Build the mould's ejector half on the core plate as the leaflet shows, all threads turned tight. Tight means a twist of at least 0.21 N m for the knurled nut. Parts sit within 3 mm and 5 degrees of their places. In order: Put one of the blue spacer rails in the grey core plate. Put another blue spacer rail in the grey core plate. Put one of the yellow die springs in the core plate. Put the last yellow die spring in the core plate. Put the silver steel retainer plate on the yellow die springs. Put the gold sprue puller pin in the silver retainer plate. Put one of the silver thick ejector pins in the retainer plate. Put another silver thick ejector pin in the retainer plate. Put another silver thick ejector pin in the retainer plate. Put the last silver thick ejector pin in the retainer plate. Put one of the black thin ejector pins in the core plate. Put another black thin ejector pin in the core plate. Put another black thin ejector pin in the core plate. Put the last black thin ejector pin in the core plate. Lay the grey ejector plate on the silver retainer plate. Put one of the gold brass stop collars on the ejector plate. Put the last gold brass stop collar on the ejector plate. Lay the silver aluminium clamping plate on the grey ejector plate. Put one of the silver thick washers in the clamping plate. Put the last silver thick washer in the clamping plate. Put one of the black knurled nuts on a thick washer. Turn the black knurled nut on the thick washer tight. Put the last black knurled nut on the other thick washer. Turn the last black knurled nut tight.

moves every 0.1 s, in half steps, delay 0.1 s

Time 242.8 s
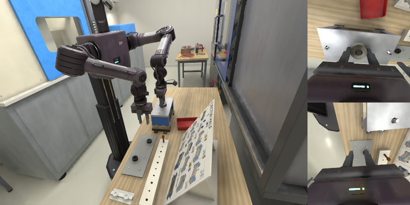C529 R474625423500600500597500476033e425518383 L504620462500600500475500403049e522517526

hold
L498502503500500500512
hold
hold
hold
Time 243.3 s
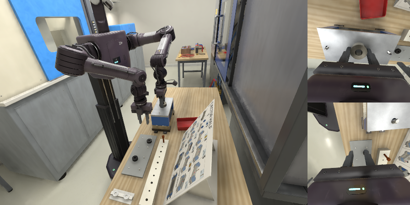C529 R474625424500600500597500476033e425518383 L504620462500600500475500403056e522517526

hold
hold
R497498495500498500500 L499490504
R495500481500490500500 L500476503
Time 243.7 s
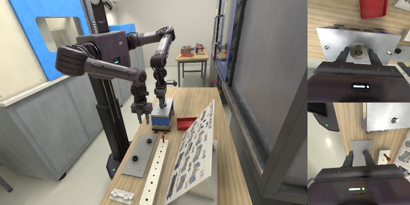C529 R474625423500600500597500476033e425518383 L504620462500600500475500403061e522517525

R491502460500478500500 L506456502
R485506432500466500500e451512484 L515438504
R482508414500458500500e440522483 L535438505
R478508406500452500500e437520486 L560450504
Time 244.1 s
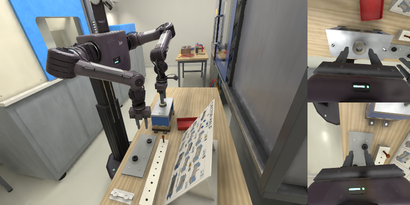C529 R472626411500600500600500496033e418519380 L507609462500600500475500403061e523512528

R480508403498450499500 L582462506
R480508403498450499500e454510494 L595470509
R482508404500450500500e467508497 L601474511
R479510404499450502500 L602476510
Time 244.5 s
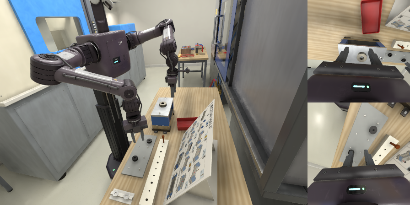C529 R468628389500600500594500533033e405522378 L526601463499600500475500403061e523507533

R480508403498450499500 L596476507
R480506403498450499500 L589476507
R479508401500450500500e501512498 L573480507
R480508403500450500500e513512500 L552486505
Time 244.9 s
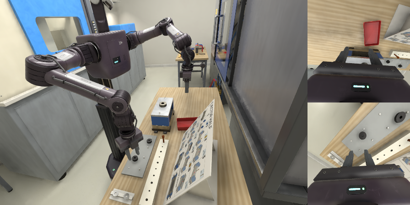C529 R463631367500600500575500566033e400523378 L547596464499600500475500403061e522505532

R479508404498448499500e519510502 L529492505
R482506404498448499500e530512501 L511496506500498497500
R480510413497454500500e537516501
R484514426497462500500e542520505
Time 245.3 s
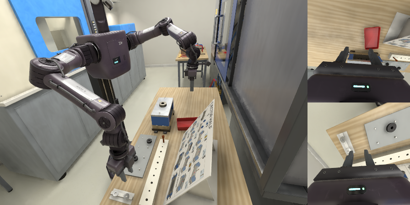C529 R459633344500600500545499589033e402525378 L553595464500600500476500403061e522505530

R489522450500472500500e542530505
R493530474500484500500
R496528492
R497518500497498500500 L498498503
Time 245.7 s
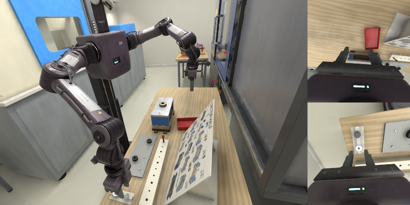C529 R457639334500600501529499596033e409530378 L553595464500600500476500403061e522505530

R499508504
hold
hold
hold
hold
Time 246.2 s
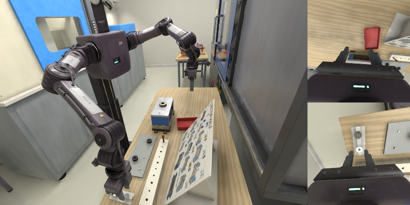C529 R457642334500600500528500596033e410532379 L553595464500600500476500403061e522505530

R499498504
R499496507 L498500506
hold
hold
hold
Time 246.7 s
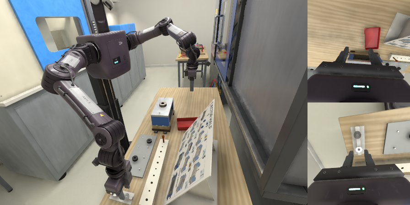C529 R457641334500600500528500596033e410532379 L552595464500600500476500403061e522505530

R499504504
R499512504
R501522506
R501526506
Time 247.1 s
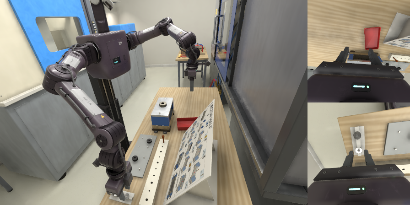C529 R457644334500600500528500596033e410532379 L552595464500600500476500403061e522505530

R499522507
R499514504
R498506503
hold
